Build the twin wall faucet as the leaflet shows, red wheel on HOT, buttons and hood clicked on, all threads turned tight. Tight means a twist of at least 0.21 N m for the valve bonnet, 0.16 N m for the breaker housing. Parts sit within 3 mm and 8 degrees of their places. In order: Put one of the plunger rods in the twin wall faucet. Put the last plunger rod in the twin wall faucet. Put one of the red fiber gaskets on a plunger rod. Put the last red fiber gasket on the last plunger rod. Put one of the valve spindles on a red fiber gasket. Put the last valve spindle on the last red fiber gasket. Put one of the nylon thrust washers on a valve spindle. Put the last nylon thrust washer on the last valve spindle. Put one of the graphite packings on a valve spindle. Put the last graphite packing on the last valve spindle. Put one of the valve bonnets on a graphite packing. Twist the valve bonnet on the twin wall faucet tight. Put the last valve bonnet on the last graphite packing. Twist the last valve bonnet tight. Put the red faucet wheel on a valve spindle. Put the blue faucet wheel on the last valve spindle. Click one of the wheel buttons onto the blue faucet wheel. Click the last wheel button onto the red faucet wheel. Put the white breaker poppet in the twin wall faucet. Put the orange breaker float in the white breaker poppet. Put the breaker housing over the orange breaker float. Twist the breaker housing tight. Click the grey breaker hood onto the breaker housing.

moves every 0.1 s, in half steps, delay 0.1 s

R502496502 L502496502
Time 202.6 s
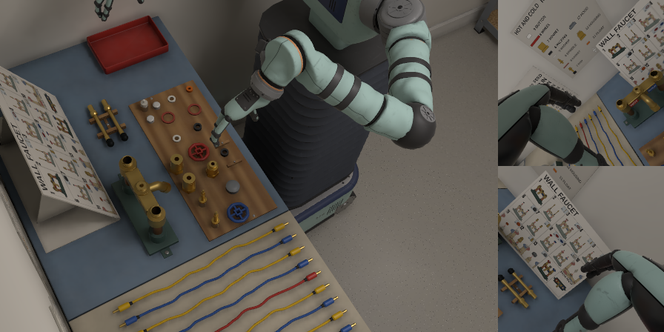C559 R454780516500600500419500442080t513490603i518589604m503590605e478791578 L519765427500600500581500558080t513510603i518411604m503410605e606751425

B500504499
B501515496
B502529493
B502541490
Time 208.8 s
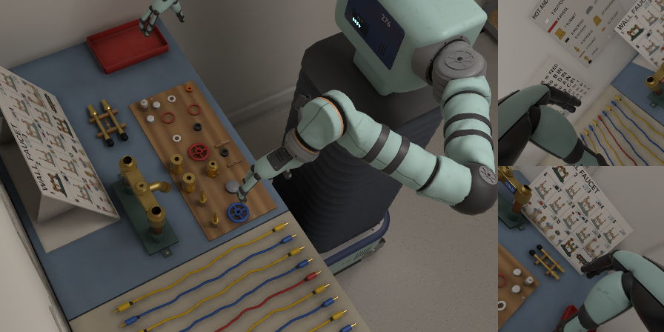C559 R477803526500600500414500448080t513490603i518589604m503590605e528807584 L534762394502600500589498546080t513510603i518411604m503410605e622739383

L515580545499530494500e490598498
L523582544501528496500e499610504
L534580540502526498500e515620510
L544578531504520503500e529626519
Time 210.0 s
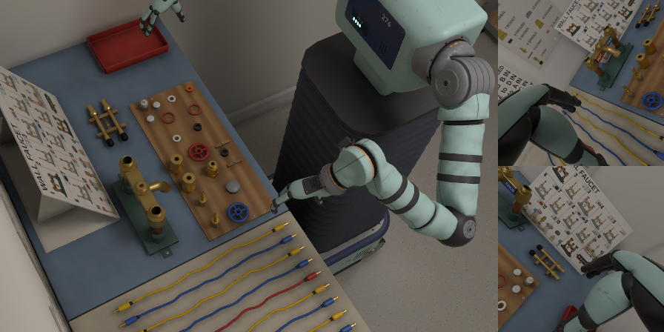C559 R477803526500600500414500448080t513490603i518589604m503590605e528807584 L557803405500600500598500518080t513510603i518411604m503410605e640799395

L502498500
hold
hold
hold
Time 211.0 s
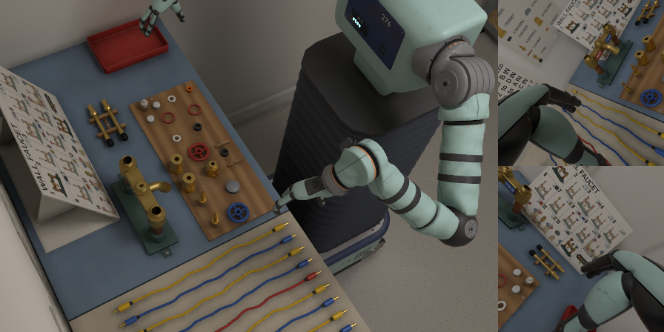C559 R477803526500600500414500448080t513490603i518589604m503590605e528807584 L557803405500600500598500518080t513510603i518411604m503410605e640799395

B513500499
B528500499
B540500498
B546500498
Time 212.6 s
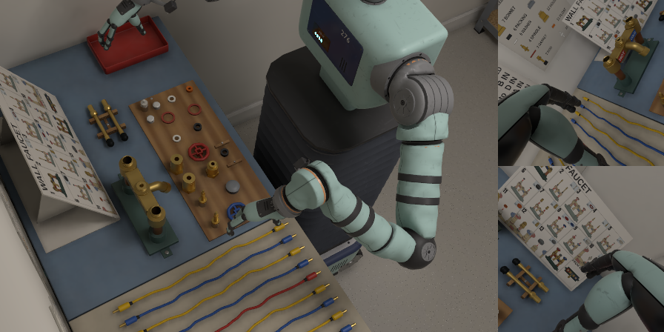C559 R454803514501600500414501449080t513490603i518589604m503590605e506807571 L533803392501600500598499518080t513510603i518411604m503410605e617799382

hold
hold
Ri501500500
Rm501500500
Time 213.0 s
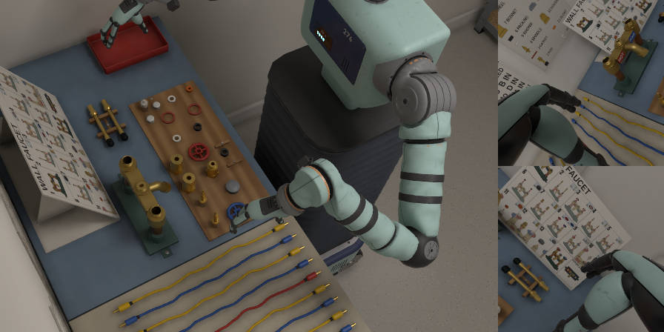C559 R455803515500600500414500449080t513490603i518589604m503590605e506807571 L534803393500600500598500518080t513510603i518411604m503410605e617799382

Ri502500500m502500500
hold
hold
hold
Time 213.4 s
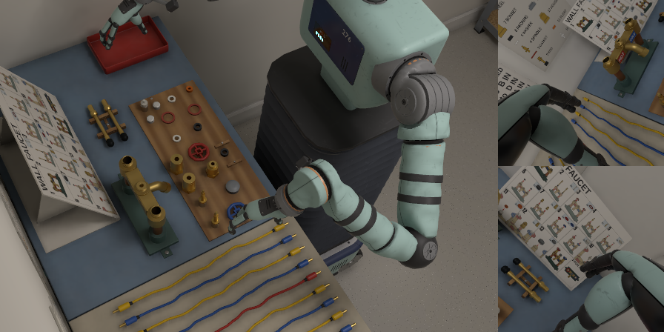C559 R454803514500600500414500449080t513490603i520589604m505590605e506807571 L534803393500600500598500518080t513510603i518411604m503410605e617799382

hold
hold
R492496497496500499500t500505501i500492501m500494500
R483498493492500497500t500511501i500486501m500489500
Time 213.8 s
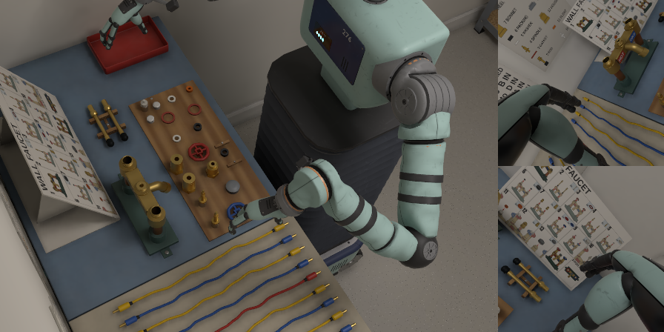C559 R454803514500600500414500449080t513490603i520589604m505590605e506807571 L534803393500600500598500518080t513510603i518411604m503410605e617799382

R467506489487500492500t500512501i500487501m500488500
R454516485482500489500t500512500i500489500m500488500
R452536484476500488500t500511500i500489500m500488500
R456558485472500485500t500512500i500490500m500488500e520530463
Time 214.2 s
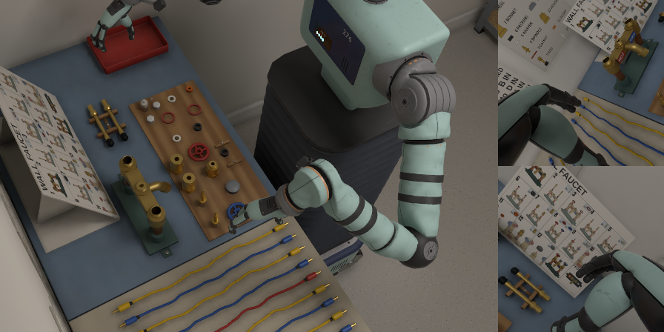C559 R447805511507599491414501449060t513502605i520574606m505577605e504808567 L534803393500600500598500518080t513510603i518411604m503410605e617799382

R461576488470500485500t500512500i500489500m500488500e526532462
R467586491470500485500t500511500i500495500m500489500e527530468
R469592493470502485500t500508500i500494500m500495500e521522471
R469594491470502485500t500503500m500496500e511514469
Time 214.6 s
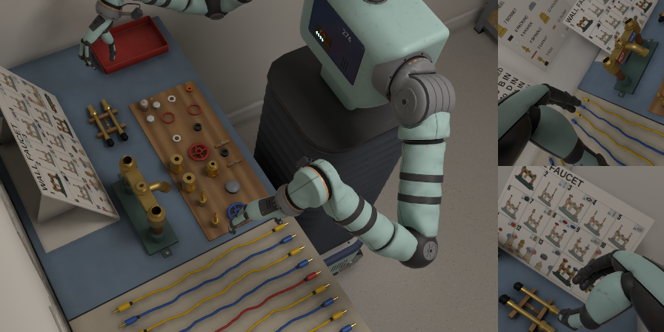C559 R438821507519593469414501448033t513516605i520561606m505562605e509813560 L534803393500600500598500518080t513510603i518411604m503410605e617799382

R469594491472500485500t500502499i500497499m500497499e501506470
R471592493472500485500t501513497i499492498m500492498e489496470
R475580494474502488500t500501500i500499500m500499500
R481566495479502491500i500501501
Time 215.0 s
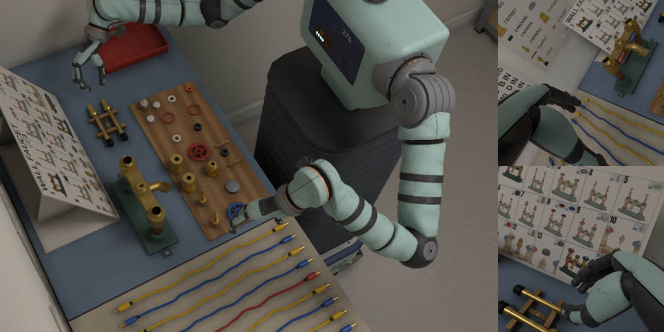C559 R432841505531581450415501448021t513522604i520556605m505556605e508814553 L534803393500600500598500518080t513510603i518411604m503410605e617799382

R488546496487502494500m500503501
R494526499492502497500
R498510500m500501500
hold
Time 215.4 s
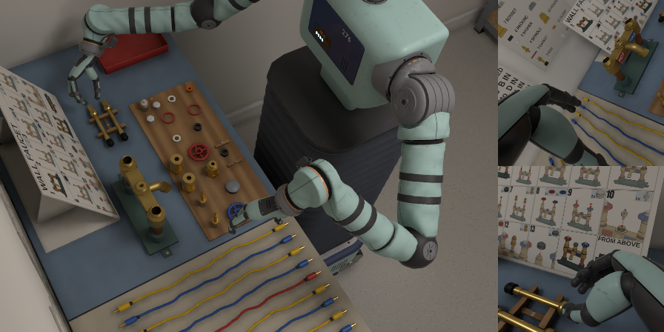C559 R428852503536572440414500449023t513521604i520557606m505557605e504811549 L534803393500600500598500518080t513510603i518411604m503410605e617799382

hold
R502498502
hold
hold
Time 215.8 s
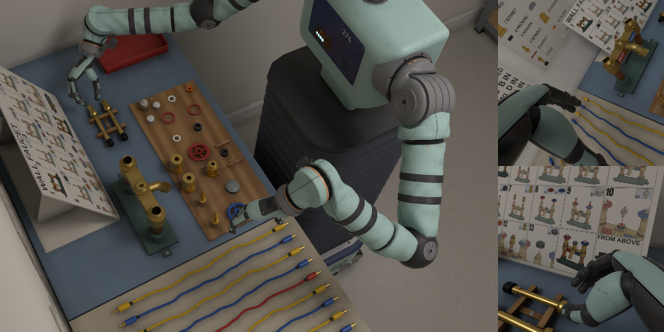C559 R428853503535572440414500449024t513521604i520557606m505558605e503811549 L534803393500600500598500518080t513510603i518411604m503410605e617799382

R502506502500502500500
R502518502
R502526502500502498500
R500532502
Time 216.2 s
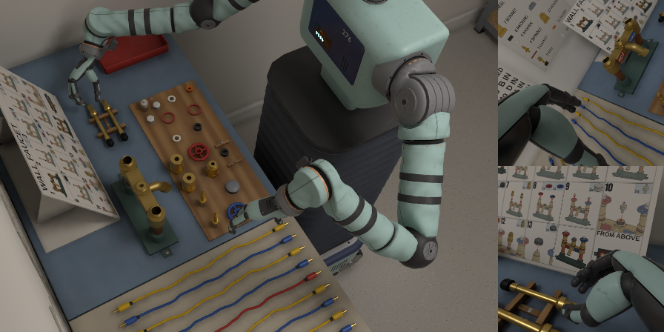C559 R428855503535572440414500450024t513521604i520557606m505558605e503810549 L534803393500600500598500518080t513510603i518411604m503410605e617799382

R502526502
R502516500
hold
hold
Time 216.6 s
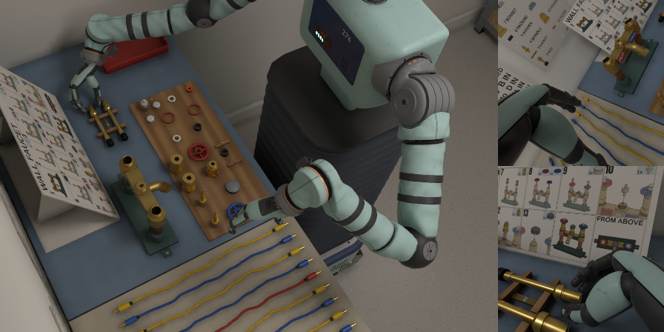C559 R428862503535571440413501450024t513521604i520557606m505558605e501808548 L534803393500600500598500518080t513510603i518411604m503410605e617799382

hold
Rt500503500i500496500m500498500
Rt500505500i500494500m500495500
Rt500505500i500493499
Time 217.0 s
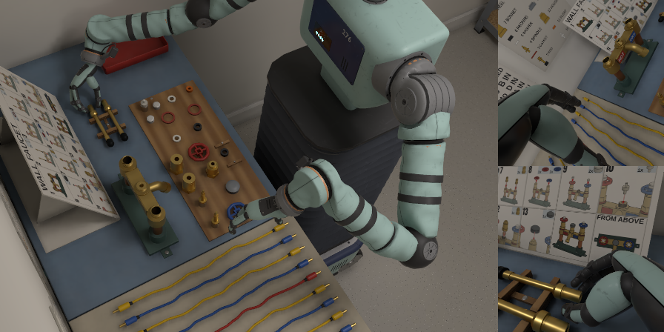C559 R428862503535572440413501450021t513522605i520555606m505557605e501808547 L534803393500600500598500518080t513510603i518411604m503410605e617799382

Rt500505500i500493499m500495500
Rt500504500i500494500m500495500
Rt500504500i501500500m500495500
Rt500499500i500500499m500495500
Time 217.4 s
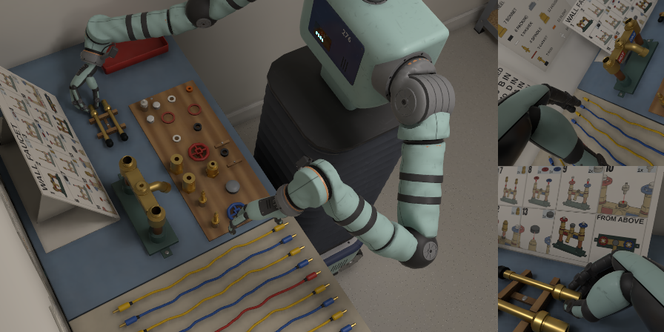C559 R428862503535572440413501450011t513527605i520550606m505551605e501808547 L534803393500600500598500518080t513510603i518411604m503410605e617799382

Rt500504499i499495499m500499499
Rt500509497i499492498m500497498
Rt501514496i498491498m500495497
Rt501514495i498491497m499494497
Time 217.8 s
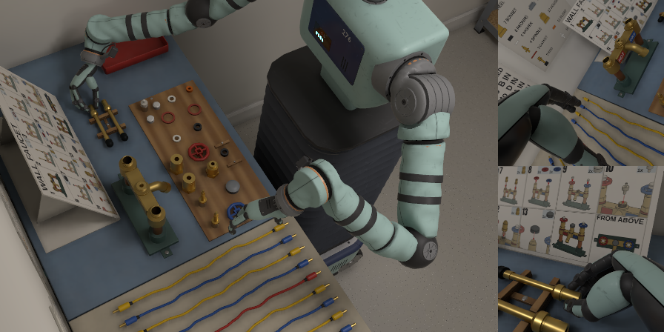C559 R428862503535572440413501450009t513528604i521549606m505550605e501808547 L534803393500600500598500518080t513510603i518411604m503410605e617799382

R502492500502500502500
R502484500505500505500
R504474499509500506500m500494497
R505464495513500506500
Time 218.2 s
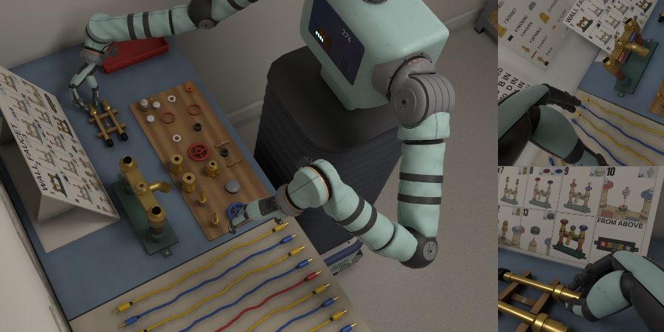C559 R428860503533574442413500451008t513529604i520549606m505550605e502810548 L534803393500600500598500518080t513510603i518411604m503410605e617799382

R507454491517500509500
R512446486518498511500
R516436476522498514500
R519430467528500517500
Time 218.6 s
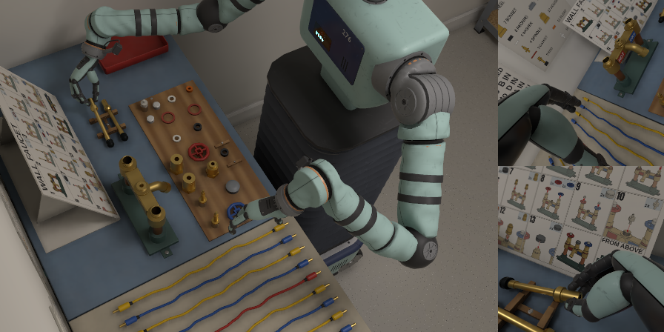C559 R430850501527584453413501450007t513529604i520548606m505549605e508814550 L534803393500600500598500518080t513510603i518411604m503410605e617799382

R525432457530500517500e513508484
R530438450530500517500e506506473
R533446443530498517500e501502466
R536452439530498517500
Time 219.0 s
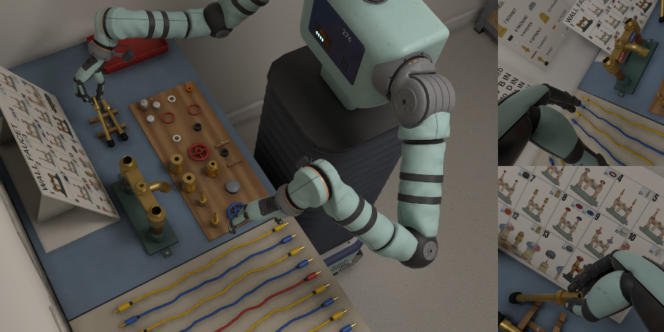C559 R435837492515595474413500451006t513529604i520547605m505549605e511816547 L534803393500600500598500518080t513510603i518411604m503410605e617799382

R536452439528500515500
R536450439526500514500
R533440445522494514500
R528426452517490511500e470472469
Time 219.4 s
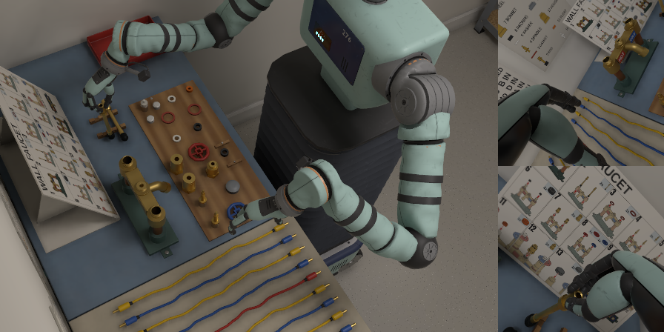C559 R442826479503600495413500450005t513529604i520546605m505550605e511816538 L534803393500600500598500518080t513510603i518411604m503410605e617799382

R526416453509486506500e464464472
R526410453504480503500t501512496i499496498m500493497e468462460
R531412446502478502500e463458464
R534420439501478504500e468454460
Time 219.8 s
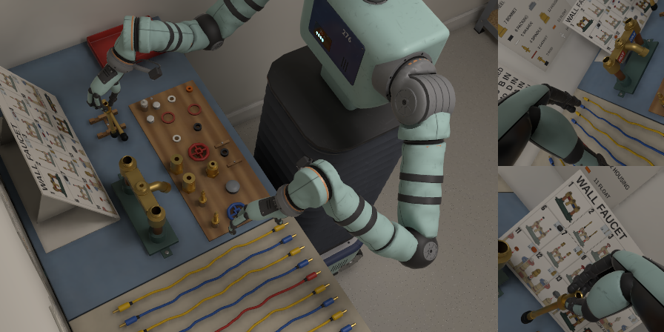C559 R448808468498600501420499440006t513529604i520546605m505550605e505809529 L534803393500600500598500518080t513510603i518411604m503410605e617799382

R537426433501478504500e470450461
R540432429502478502500e469446463
R539452431502480502500e477454464
R534470437500484502500e482460475
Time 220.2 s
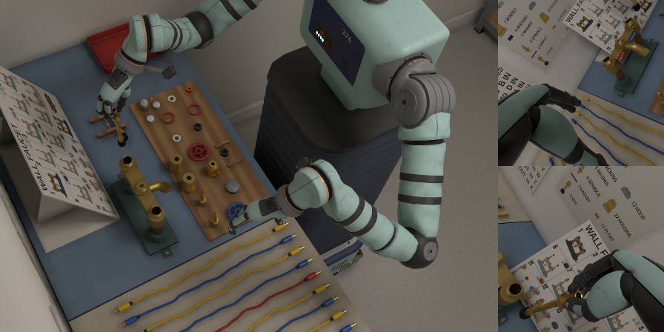C559 R456794452494600503431498427006t513529604i520546605m505550605e498798521 L534803393500600500598500518080t513510603i518411604m503410605e617799382

R525484455500490502500e488474486
R516494476500494502500
R508498489498496500500
hold
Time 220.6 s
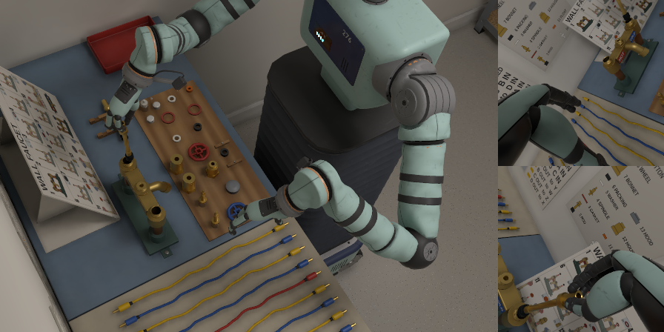C559 R461791443492600503437497423006t513529604i520546605m505550605e495792516 L534803393500600500598500518080t513510603i518411604m503410605e617799382

hold
hold
hold
R501496504
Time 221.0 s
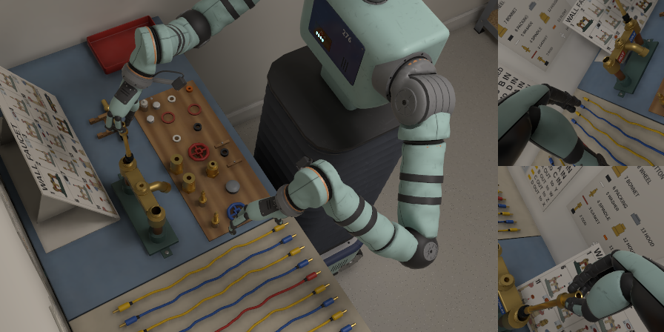C559 R461792443493600502437497422006t513529604i520546605m505550605e495792516 L534803393500600500598500518080t513510603i518411604m503410605e617799382

R499496506
hold
hold
hold
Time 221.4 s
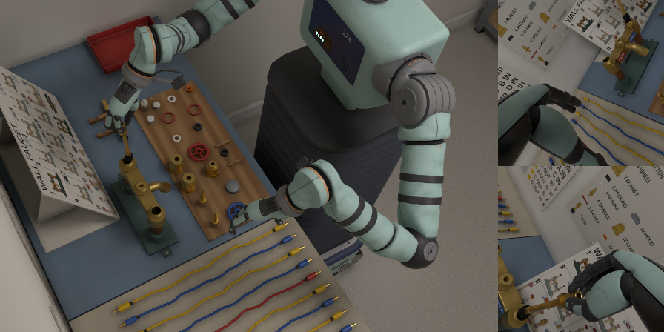C559 R461792443493600502437497423006t513529604i520546605m505550605e495792516 L534803393500600500598500518080t513510603i518411604m503410605e617799382

R504498503501500504500
R506502501503500507500
R508506501505500509500
R508510499505500509500
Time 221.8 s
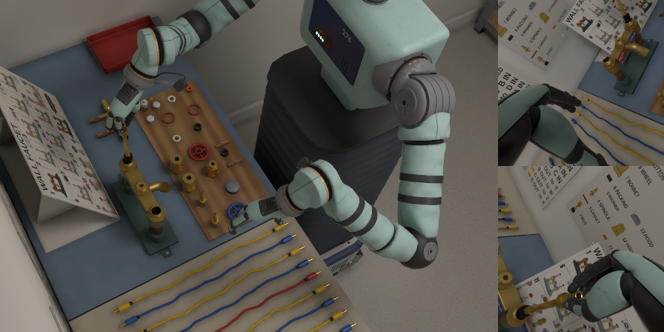C559 R461792443489599504437496422006t513529604i520546605m505550605e496793517 L534803393500600500598500518080t513510603i518411604m503410605e617799382

R504518501t500512496i499497499
R502528502
R501544504
R499556504
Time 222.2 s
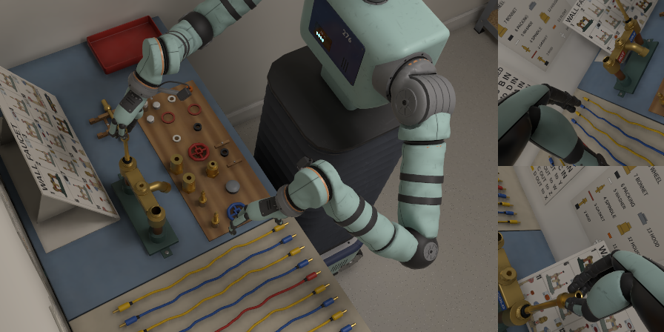C559 R462798442486599506437496422006t513529604i520546605m505550605e497795518 L534803393500600500598500518080t513510603i518411604m503410605e617799382

R499564504
R501568504
R502566502
R502562502
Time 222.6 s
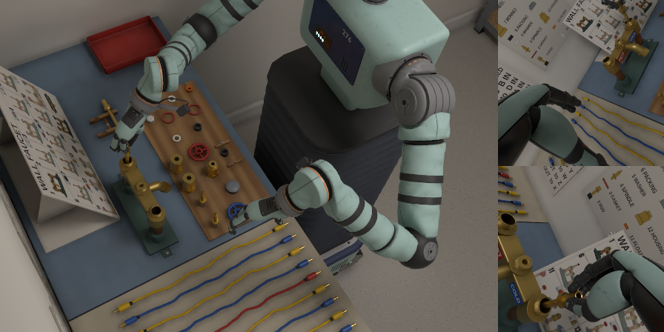C559 R461814443486599506437496423006t513529604i520546605m505550605e499801523 L534803393500600500598500518080t513510603i518411604m503410605e617799382

R501548504
R502530502
R502520502
R502512502
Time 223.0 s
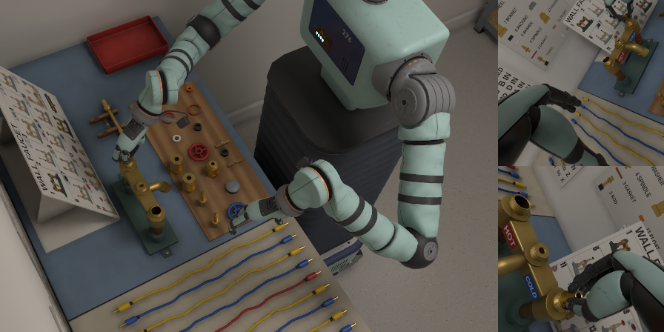C559 R461824443486599506437496422006t513529604i520546605m505550605e502805525 L534803393500600500598500518080t513510603i518411604m503410605e617799382

R502504502
hold
R502498502i500497499m499492496
hold
Rt500509497i500498499m500494497
